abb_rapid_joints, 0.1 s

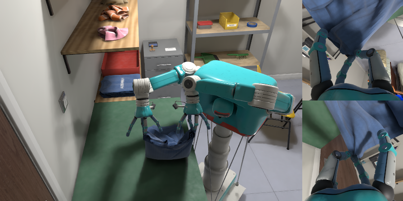R joints 80 37 -32 79 74 -98 -7, 585 -137 367, 34 35 -87, 47 74 48, 0, tips 0 -9 122, 75 0 122, 0 3 121, -78 0 121. L joints 125 25 -87 87 -77 100 -40, 429 24 368, 34 34 -88, -46 -76 -47, 0, tips 0 12 120, 76 0 122, 0 0 118, -75 0 122. Torso joints 496. Base. Camera 1091 402 1112, -57 -55 -61, -67 74 -4
T_ROB_R: MoveAbsJ [79.9,37.4,-31.5,78.6,74.4,-97.5,-6.6], vmax, fine, tool0;
T_ROB_R: g_MoveTo 0.0;
T_ROB_R: Set_thumb [0.0,-8.8,121.9];
T_ROB_R: Set_index [75.3,0.0,121.7];
T_ROB_R: Set_middle [0.0,2.6,120.5];
T_ROB_R: Set_ring [-78.4,0.0,121.1];
T_ROB_L: MoveAbsJ [125.1,25.3,-86.6,87.0,-76.6,99.8,-40.1], vmax, fine, tool0;
T_ROB_L: g_MoveTo 0.0;
T_ROB_L: Set_thumb [0.0,12.1,120.4];
T_ROB_L: Set_index [75.7,0.0,121.6];
T_ROB_L: Set_middle [0.0,0.5,118.1];
T_ROB_L: Set_ring [-75.4,0.0,121.8];
Set_torso [495.7];
Set_base [0.0,0.0,0.0];

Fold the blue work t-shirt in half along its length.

T_ROB_R: MoveAbsJ [77.6,38.0,-32.7,80.7,74.6,-99.2,-6.0], vmax, fine, tool0;
T_ROB_R: Set_thumb [0.0,13.2,106.0];
T_ROB_R: Set_index [75.6,0.0,121.1];
T_ROB_R: Set_middle [0.0,-25.4,95.2];
T_ROB_R: Set_ring [-78.3,0.0,121.2];
T_ROB_L: MoveAbsJ [122.6,24.8,-86.2,88.8,-75.7,96.9,-37.7], vmax, fine, tool0;
T_ROB_L: Set_thumb [0.0,-6.0,108.1];
T_ROB_L: Set_index [75.4,0.0,121.7];
T_ROB_L: Set_middle [0.0,23.1,97.7];
T_ROB_L: Set_ring [-75.7,0.0,122.2];
